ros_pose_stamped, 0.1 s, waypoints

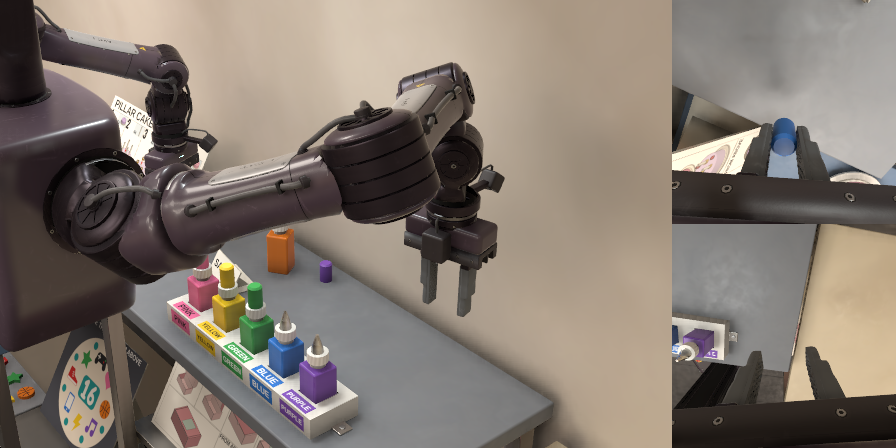R 466 -321 247, 0 0 -100, 23 -97 0, 42. L 504 462 80, 0 0 -100, -93 -37 0, 23. Base. Camera -328 -1072 920, 56 69 -46, 78 -63 0
right_pose: {position: {x: 0.4660, y: -0.3213, z: 0.2470}, orientation: {x: 0.993, y: 0.118, z: -0.002, w: 0.001}}
right_gripper: {position: 0.0421}
left_pose: {position: {x: 0.5035, y: 0.4618, z: 0.0795}, orientation: {x: 0.827, y: -0.563, z: -0.001, w: 0.001}}
left_gripper: {position: 0.0226}
base: {forward: 0.0000, left: 0.0000, turn_left: 0.000}

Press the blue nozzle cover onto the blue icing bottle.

right_pose: {position: {x: 0.4653, y: -0.3212, z: 0.2468}, orientation: {x: 0.993, y: 0.116, z: 0.000, w: 0.001}}
left_pose: {position: {x: 0.5039, y: 0.4547, z: 0.0899}, orientation: {x: 0.829, y: -0.559, z: 0.001, w: 0.000}}
left_gripper: {position: 0.0154}
base: {forward: 0.0000, left: -0.0001, turn_left: 0.000}
